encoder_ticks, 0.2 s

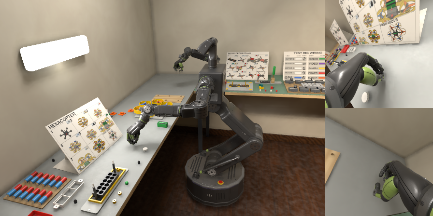R joints 92 86 -64 124 75 -92 54, 398 -392 1010, 1 0 -100, 94 -34 1, 11, tips 17 29 106, 18 65 108, 6 44 74, -10 40 66, -21 39 59. L joints 120 99 -122 95 -125 59 -131, 401 641 850, 5 5 -100, -73 -68 -7, 5, tips 15 -36 124, 24 -55 125, 6 -55 125, -10 -41 57, -22 -41 51. Torso joints 317. Base. Camera -224 1731 1590, 33 -86 -39, -94 -33 -8
3097,3028,1317,3460,2896,1003,2666,11,17,29,106,18,65,108,6,44,74,-10,40,66,-21,39,59,3418,3180,660,3128,630,2718,556,5,15,-36,124,24,-55,125,6,-55,125,-10,-41,57,-22,-41,51,317,0,0,2048

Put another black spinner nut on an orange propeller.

3097,3028,1317,3460,2896,1003,2666,10,17,29,106,17,65,108,6,44,73,-10,40,66,-21,39,59,3431,3177,734,3142,649,2801,528,0,16,-45,121,22,-51,124,6,-51,123,-10,-42,56,-21,-40,52,317,0,0,2048
